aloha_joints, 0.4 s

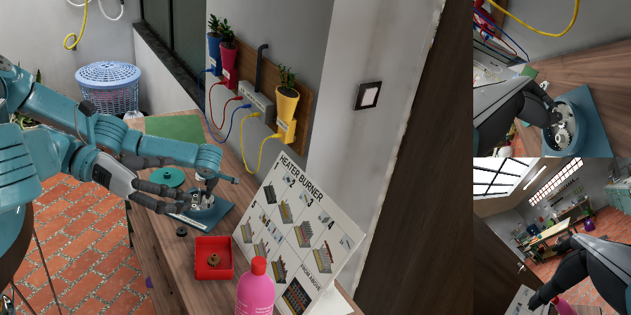R joints 124 20 -115 132 -141 112 30, 507 -108 449, 92 30 -25, 31 -95 -3, 96, tips 15 -12 123, 21 106 124, 4 106 125. L joints 54 13 -35 48 -3 -99 92, 569 342 72, -14 2 -99, -14 -99 0, 1, tips 16 -36 124, 16 -59 125, 7 -45 63. Torso joints 327. Base. Camera 559 -697 877, 7 84 -54, 100 -6 5
[0.944, 0.231, -0.605, 0.846, -0.052, -1.724, 1.614, 0.01, 0.016, -0.036, 0.124, 0.016, -0.059, 0.125, 0.007, -0.045, 0.063, 2.162, 0.342, -2.006, 2.302, -2.455, 1.960, 0.516, 1.00, 0.015, -0.012, 0.123, 0.021, 0.106, 0.124, 0.004, 0.106, 0.125, 0.327, 0.000, 0.000, 0.000]

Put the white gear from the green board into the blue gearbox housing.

[0.954, 0.212, -0.608, 0.783, -0.058, -1.681, 1.624, 0.00, 0.017, -0.050, 0.119, 0.018, -0.044, 0.120, 0.007, -0.044, 0.063, 2.162, 0.342, -2.006, 2.302, -2.455, 1.960, 0.516, 1.00, 0.015, -0.012, 0.123, 0.021, 0.106, 0.124, 0.004, 0.106, 0.125, 0.327, 0.000, 0.000, 0.000]
